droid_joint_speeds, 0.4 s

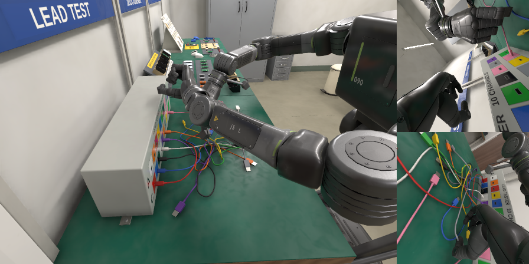R joints 71 52 -73 106 66 -49 -28, 544 -176 24, 41 -16 -90, 29 96 -4, 20, tips 19 20 106, 18 67 108, 6 43 74, -10 41 66, -21 39 59. L joints 83 22 -87 77 48 15 -50, 660 -90 208, 89 -45 2, 44 87 -22, 10, tips 17 -29 107, 17 -65 108, 6 -43 74, -10 -40 66, -22 -39 59. Torso joints 222. Base. Camera 569 512 431, -2 -83 -56, -100 4 -2

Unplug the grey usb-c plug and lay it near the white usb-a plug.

[0.01, 0.03, 0.00, -0.07, 0.28, 0.02, -0.40, 0.79, 0.000, 0.000, 0.000, 0.000, 0.000, 0.000, 0.000, 0.000, 0.000, 0.000, 0.000, 0.000, 0.000, 0.000, 0.000, 0.00, 0.00, 0.00, 0.00, 0.00, 0.00, 0.00, 0.89, 0.000, 0.000, 0.000, 0.000, 0.000, 0.000, 0.000, 0.000, 0.000, 0.000, 0.000, 0.000, 0.000, 0.000, 0.000, 0.000, 0.000, 0.000, 0.000]
